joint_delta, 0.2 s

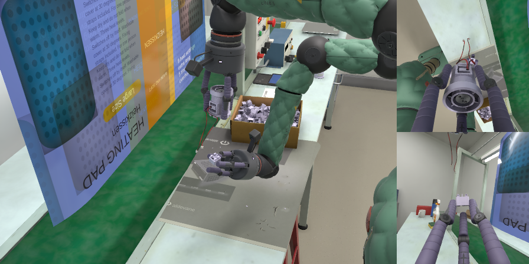R joints 2 56 25 89 112 98 -40, 568 79 285, 36 78 51, 54 -62 56, 25. L joints -23 20 9 77 -27 83 -56, 537 112 468, 6 14 -99, 99 10 7, 48. Torso joints 232. Camera 259 896 937, 33 -78 -54, -93 -36 -5

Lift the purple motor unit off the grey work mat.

R415561478439559531610475 L519508486473490521514491
